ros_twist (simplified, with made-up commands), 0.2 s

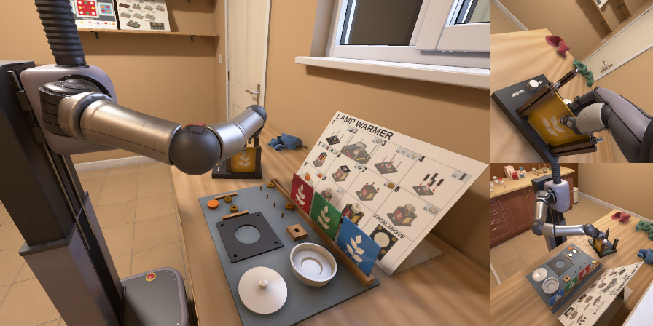R 505 -11 114, 0 13 -99, 24 96 13, 0, tips 13 33 104, 19 44 105, 6 42 104, -8 36 47. Base. Camera 233 -715 458, 33 82 -47, 93 -36 2

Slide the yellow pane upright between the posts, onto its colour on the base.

twist: {linear: {x: 0.001, y: 0.000, z: 0.010}, angular: {x: 0.00, y: 0.00, z: 0.00}}
gripper: {position: 0.000}
thumb: {thumb_x: -0.003, thumb_y: -0.092, thumb_z: 0.038}
index: {index_x: 0.008, index_y: 0.047, index_z: 0.016}
middle: {middle_x: 0.007, middle_y: 0.049, middle_z: 0.025}
ring: {ring_x: 0.000, ring_y: 0.000, ring_z: 0.000}
cmd_vel: {linear: {x: 0.000, y: 0.000}, angular: {z: 0.00}}
